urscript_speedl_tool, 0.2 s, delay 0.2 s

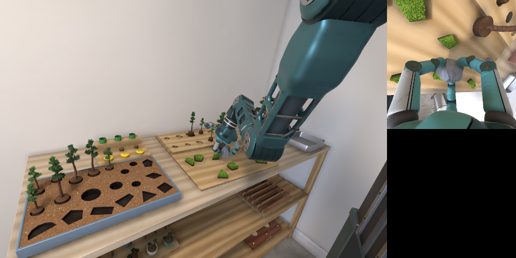R 186 400 766, 15 91 39, 83 -33 45, 34, tips 0 -24 151, 21 12 151, -25 14 152. Base. Camera 477, 4 37 93, 99 -10 0

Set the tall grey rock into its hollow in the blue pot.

speedl(in_tool([0.058, -0.078, -0.014, -0.10, 0.38, -1.01]), a=5)
rq_move(222)
set_thumb([0.000, 0.000, 0.000])
set_index([0.000, 0.000, 0.000])
set_middle([-0.004, -0.005, -0.002])
set_base([0.000, 0.000, 0.00])
